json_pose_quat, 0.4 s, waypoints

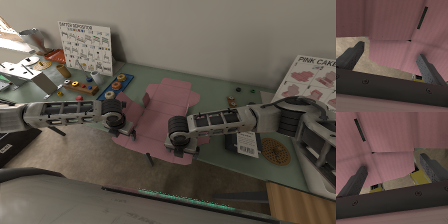R 274 -27 27, -2 -16 -99, -14 -98 16, 104. L 316 263 28, 2 16 -99, -14 -98 -16, 104. Base. Head 9 54. Camera 112 11 537, 58 9 -81, 15 -99 0
{"right": {"position": [0.274, -0.027, 0.027], "rotation": [0.080, 0.994, -0.073, -0.004], "gripper": 0.104}, "left": {"position": [0.316, 0.263, 0.028], "rotation": [0.082, -0.994, 0.073, -0.005], "gripper": 0.104}, "base": [0.000, 0.000, 0.000], "head": [0.155, 0.939]}

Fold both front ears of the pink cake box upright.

{"right": {"position": [0.275, -0.025, 0.019], "rotation": [-0.044, 0.997, -0.069, 0.004]}, "left": {"position": [0.316, 0.260, 0.020], "rotation": [-0.042, -0.996, 0.073, 0.004]}}
